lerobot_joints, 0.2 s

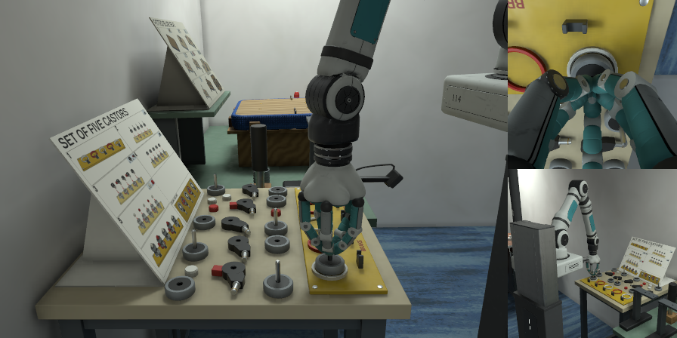R joints -12 36 125 0 19 -14, 462 89 59, 0 0 -100, 90 44 0, 4, tips 0 -10 146, 9 -3 146, 6 8 146, -6 8 146, -10 -3 146. Torso joints 751. Base. Camera 662 682 399, -12 -94 -31, -99 13 -4
{"j1.pos": -12.3, "j2.pos": 36.2, "j3.pos": 124.6, "j4.pos": 0.4, "j5.pos": 19.1, "j6.pos": -13.9, "grip.pos": 2, "thumb_x.pos": 0.0, "thumb_y.pos": -10.0, "thumb_z.pos": 146.0, "index_x.pos": 9.3, "index_y.pos": -3.1, "index_z.pos": 146.1, "middle_x.pos": 6.0, "middle_y.pos": 7.8, "middle_z.pos": 145.9, "ring_x.pos": -5.7, "ring_y.pos": 8.0, "ring_z.pos": 145.9, "little_x.pos": -9.7, "little_y.pos": -3.2, "little_z.pos": 145.9, "t1.pos": 751.5, "forward.pos": 0.0, "left.pos": 0.0, "turn_left.pos": 0.0}

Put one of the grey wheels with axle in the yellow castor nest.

{"j1.pos": -12.3, "j2.pos": 37.2, "j3.pos": 124.3, "j4.pos": 0.4, "j5.pos": 18.4, "j6.pos": -13.9, "grip.pos": 0, "thumb_x.pos": 0.0, "thumb_y.pos": -7.0, "thumb_z.pos": 144.0, "index_x.pos": 5.2, "index_y.pos": -1.1, "index_z.pos": 143.1, "middle_x.pos": 3.0, "middle_y.pos": 4.8, "middle_z.pos": 143.9, "ring_x.pos": -2.7, "ring_y.pos": 4.0, "ring_z.pos": 142.9, "little_x.pos": -4.7, "little_y.pos": -2.2, "little_z.pos": 142.9, "t1.pos": 751.5, "forward.pos": -0.1, "left.pos": 0.1, "turn_left.pos": 0.0}
